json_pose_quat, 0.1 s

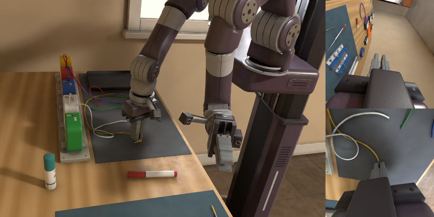R 407 185 27, 2 -5 -100, -85 -53 0, 5. L 257 504 181, 20 98 -1, 1 1 100, 10. Camera 511 1019 602, -18 -85 -49, -98 14 11
{"right": {"position": [0.407, 0.185, 0.027], "rotation": [0.014, 0.874, -0.486, 0.021], "gripper": 0.005}, "left": {"position": [0.257, 0.504, 0.181], "rotation": [0.067, 0.075, 0.708, 0.699], "gripper": 0.010}}

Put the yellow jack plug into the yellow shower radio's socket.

{"right": {"position": [0.410, 0.178, 0.049], "rotation": [0.004, 0.896, -0.444, 0.007], "gripper": 0.000}, "left": {"position": [0.257, 0.503, 0.181]}}
